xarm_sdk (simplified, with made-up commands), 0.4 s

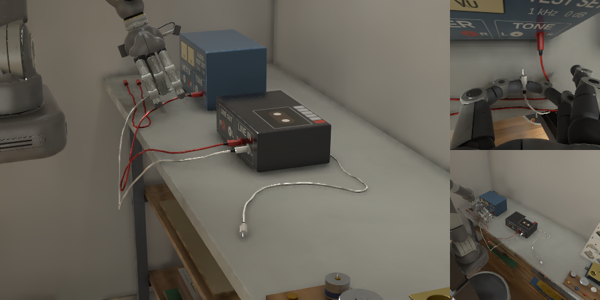R 469 338 38, 27 -23 -93, -14 -97 20, 5, tips 0 -17 157, 30 97 175, 0 12 159, -30 97 175. Base. Camera -21 -1443 571, 32 88 -35, 94 -35 -1
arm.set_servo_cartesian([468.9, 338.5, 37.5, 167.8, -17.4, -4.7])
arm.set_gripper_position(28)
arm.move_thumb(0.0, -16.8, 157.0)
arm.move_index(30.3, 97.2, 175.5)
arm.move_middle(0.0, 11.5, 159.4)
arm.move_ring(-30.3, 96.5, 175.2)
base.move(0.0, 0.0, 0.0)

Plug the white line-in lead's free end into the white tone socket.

arm.set_servo_cartesian([467.8, 345.0, 32.8, 167.6, -17.8, -4.2])
arm.set_gripper_position(0)
arm.move_thumb(0.0, -8.5, 152.2)
arm.move_index(30.3, 96.1, 176.1)
arm.move_middle(0.0, -1.9, 151.6)
arm.move_ring(-30.3, 94.9, 176.3)
